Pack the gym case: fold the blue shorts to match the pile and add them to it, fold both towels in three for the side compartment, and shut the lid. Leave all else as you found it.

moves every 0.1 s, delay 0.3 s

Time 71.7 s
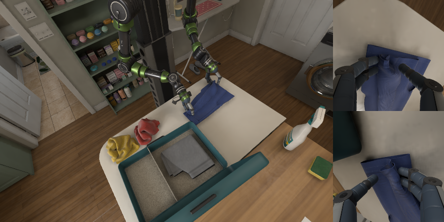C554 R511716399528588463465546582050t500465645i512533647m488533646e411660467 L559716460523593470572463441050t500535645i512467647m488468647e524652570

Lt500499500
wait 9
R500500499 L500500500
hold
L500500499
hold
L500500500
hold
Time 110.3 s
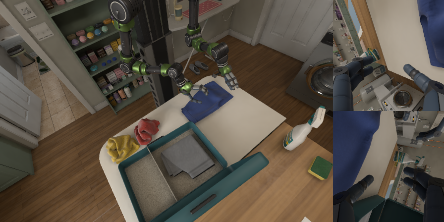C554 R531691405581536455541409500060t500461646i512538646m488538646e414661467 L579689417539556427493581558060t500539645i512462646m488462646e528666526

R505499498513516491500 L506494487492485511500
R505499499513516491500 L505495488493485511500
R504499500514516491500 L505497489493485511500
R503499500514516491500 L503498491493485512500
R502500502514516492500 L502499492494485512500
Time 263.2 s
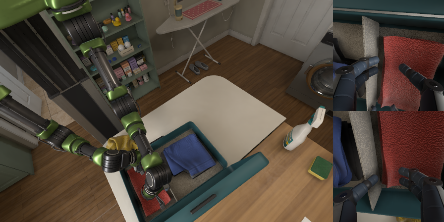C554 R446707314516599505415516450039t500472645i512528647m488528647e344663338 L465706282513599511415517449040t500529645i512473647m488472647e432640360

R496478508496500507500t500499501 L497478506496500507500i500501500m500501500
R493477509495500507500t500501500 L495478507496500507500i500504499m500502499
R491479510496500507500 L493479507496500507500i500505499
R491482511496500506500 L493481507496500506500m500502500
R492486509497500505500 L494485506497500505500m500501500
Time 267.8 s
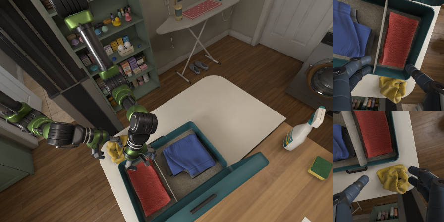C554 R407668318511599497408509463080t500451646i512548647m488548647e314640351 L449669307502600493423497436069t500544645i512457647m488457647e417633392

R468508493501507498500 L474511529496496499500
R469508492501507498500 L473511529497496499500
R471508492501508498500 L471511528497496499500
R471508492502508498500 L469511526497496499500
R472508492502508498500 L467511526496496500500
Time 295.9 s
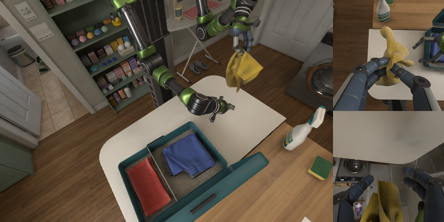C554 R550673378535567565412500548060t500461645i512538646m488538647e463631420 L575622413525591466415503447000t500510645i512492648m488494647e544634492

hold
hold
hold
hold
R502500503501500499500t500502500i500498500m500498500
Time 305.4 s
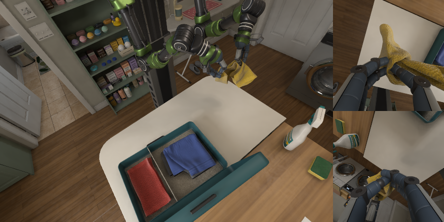C554 R541626387537593500412536530000t500498644i512494644m488503647e456637437 L576643418507598483437492423000t500510645i512492648m488494647e541637499

R499486505494500501500 L496506499501497503500
R499492503
hold
hold
hold
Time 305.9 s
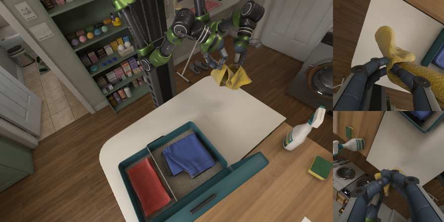C554 R541619389535593491411536527000t500498644i512494644m488503647e459636436 L575646417503599485441489420000t500510645i512492648m488494647e540637500

R499499501
hold
hold
hold
hold
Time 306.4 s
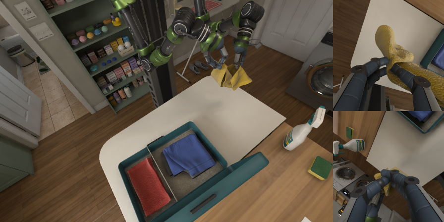C554 R541619389535593491411536527000t500498644i512494644m488503647e459636435 L575646417503599485441489420000t500510645i512492648m488494647e540637500

hold
hold
hold
hold
hold
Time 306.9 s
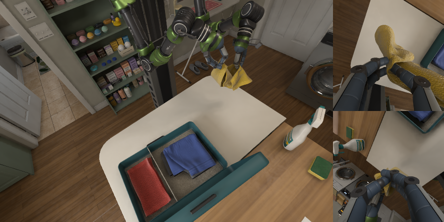C554 R541619389535593491411536527000t500498644i512494644m488503647e459636435 L575646417503599485441489420000t500510645i512492648m488494647e540637500

hold
hold
hold
hold
hold
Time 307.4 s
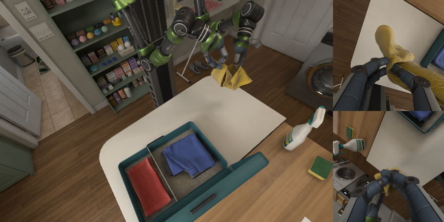C554 R541619389535593491411536527000t500498644i512494644m488503647e459636435 L575646417503599485441489420000t500510645i512492648m488494647e540637500

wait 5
Lt500474484i500522487m500520488
Lt500497496i500499496m500497497
Lt500521500i500478499m500476500
Lt500527501i500474500m500474500
Lt500530501i500471500m500471500
Lt500515500i500485500m500485500
Lt500505500i500494500m500494500
Lt500499500i500501500
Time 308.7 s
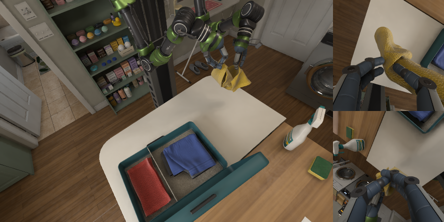C554 R541619389535593491411536527000t500498644i512494644m488503647e459636435 L575646417503599485441489420038t500528645i512474647m488474647e540637500

hold
L499500501i500501500
Lt500499500
hold
hold
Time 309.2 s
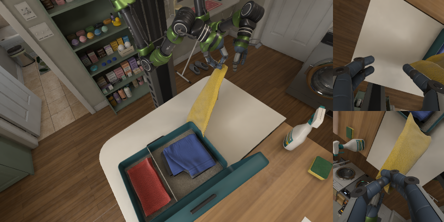C554 R541619389535593491411536527000t500498644i512494644m488503647e459636435 L575646417503599485441489420056t500537645i512464647m488464647e540637500

hold
hold
hold
R499496500499500500500 L502498503
R499492500498500499500 L506496507499498501500
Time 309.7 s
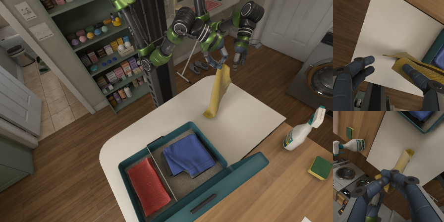C554 R541619389535593491411536527000t500498644i512494644m488503647e459636435 L575646417503599485441489420056t500537645i512464647m488464647e540637500

R499487500 L512493512499497502500
R498484500497501498500 L516492515498495503500
R498483499497501498500 L517494516500495504500
R498485499497501498500 L516496514501494505500
R498486499 L513499512504494506500
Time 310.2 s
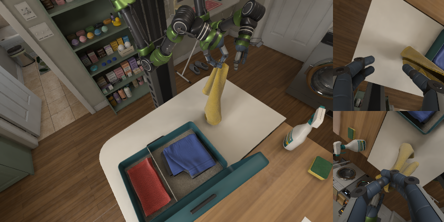C554 R541615388536593489411538526000t500498644i512494644m488503647e461635434 L578645420501599484444487418056t500537645i512464647m488464647e541637501

R498488499498500499500 L512501510506494507500
R498490499498500499500 L511503509507494507500
R497491499 L510504509507494507500
R497492499499500499500 L509505508507494507500
R497492499499501499500 L508506507507494507500
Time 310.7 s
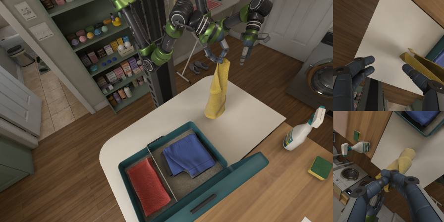C554 R541610388538591486412540526000t500498644i512494644m488503647e463635433 L584644425494599488452487413056t500537645i512464647m488464647e545636500

R498493499498501499500 L507507506507494507500
R498493499 L507508506507494507500
R498494500499500499500 L506509505507495507500
R498494500499500498500 L504509504507495507500
R498494499 L503509503507494507500
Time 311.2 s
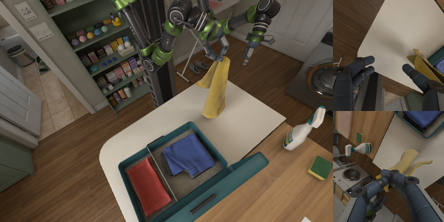C554 R540607387539591483413542526000t500498644i512494644m488503647e464634431 L588647428484599498461492408056t500537645i512464647m488464647e549635498

R497493499498500499500 L502510503507494507500
R497493499498501499500 L501510502506494508500
R497493500 L501511501504493508500
R498493500 L501511500502493509500
R498492499499500499500 L500513500501493509500
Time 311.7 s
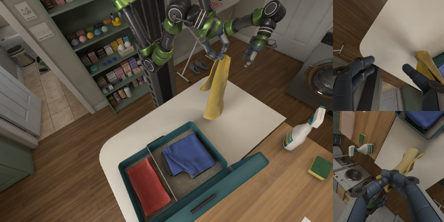C554 R540604386540590481414544525000t500498644i512494644m488503647e465634431 L590652430471595508471499404056t500537645i512464647m488464647e552633496

R498492499 L500514500501493509500
R498493499499500499500 L500516499501492509500
R498493499499500499500 L500517499501492509500
R497494499499501499500 L499518498501493508500
R497493499499501499500 L499519498501493508500
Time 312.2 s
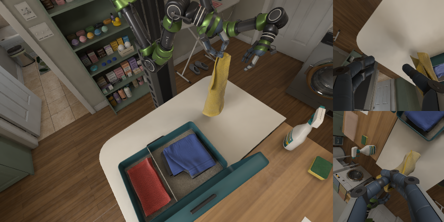C554 R539601385541589480414545525000t500498644i512494644m488503647e466633429 L591657430459591507480499402056t500537645i512464647m488464647e554633496

R497493499 L498520497501493508500
R498493499498500499500 L498521497500492509500
R498494499 L497521496500492509500
R498494500 L497520496501493508500
R498494500 L497518495501494507500
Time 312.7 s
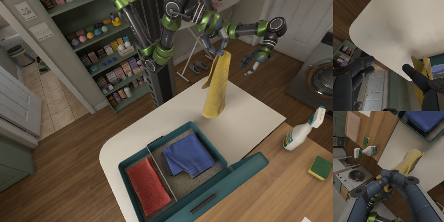C554 R539599385542588479415547525000t500498644i512494644m488504647e467632428 L590666428446584504492499400056t500537645i512464647m488464647e555633497

R498495500499500499500 L497514496501496505500
L497511497500496504500
R498498500
hold
hold
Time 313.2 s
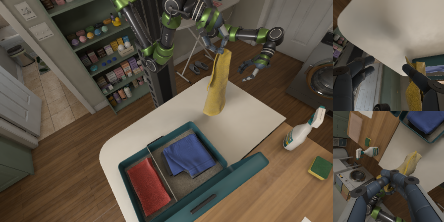C554 R539596384543587477416548524000t500498644i512494644m488503647e468632428 L589674426437577499501500400056t500537645i512464647m488464647e555633497

R499499501
hold
hold
hold
hold
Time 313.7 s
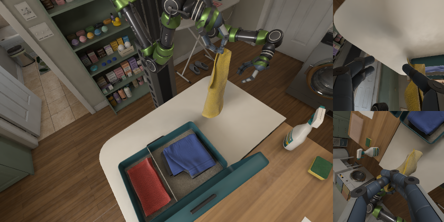C554 R538596384543587477416548524000t500498644i512494644m488503647e468632427 L589675426436577498503500400056t500537645i512464647m488464647e555633497

hold
hold
hold
hold
hold
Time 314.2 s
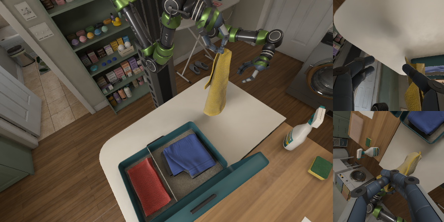C554 R539596384543587477416548524000t500498644i512494644m488503647e468632427 L589675426436577498503500400056t500537645i512464647m488464647e555633497

hold
hold
hold
hold
hold
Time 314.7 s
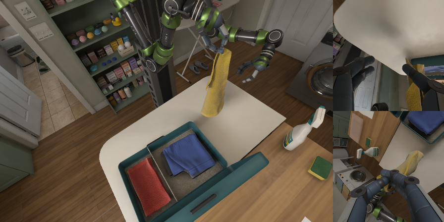C554 R539596384543587477416548524000t500498644i512494644m488503647e468632427 L589675426436577498503500400056t500537645i512464647m488464647e555633497

hold
hold
hold
hold
hold
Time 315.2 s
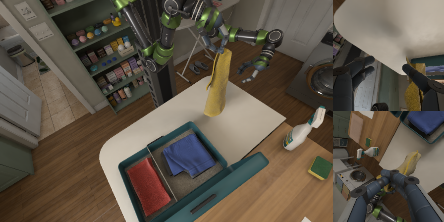C554 R539596384543587477416548524000t500498644i512494644m488503647e468632427 L589675426436577498503500400056t500537645i512464647m488464647e555633497

hold
hold
hold
hold
hold
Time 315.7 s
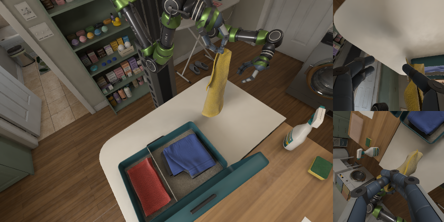C554 R539596384543587477416548524000t500498644i512494644m488503647e468632427 L589675426436577498503500400056t500537645i512464647m488464647e555633497

hold
hold
hold
hold
hold
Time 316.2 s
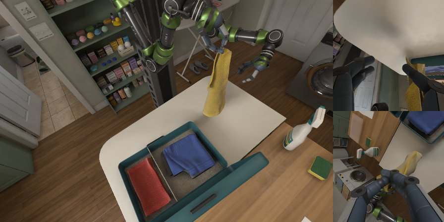C554 R539596384543587477416548524000t500498644i512494644m488503647e468632427 L589675426436577498503500400056t500537645i512464647m488464647e555633497

hold
hold
hold
hold
hold
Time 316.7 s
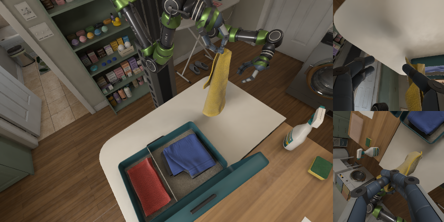C554 R539596384543587477416548524000t500498644i512494644m488503647e468632427 L589675426436577498503500400056t500537645i512464647m488464647e555633497

hold
hold
hold
hold
hold
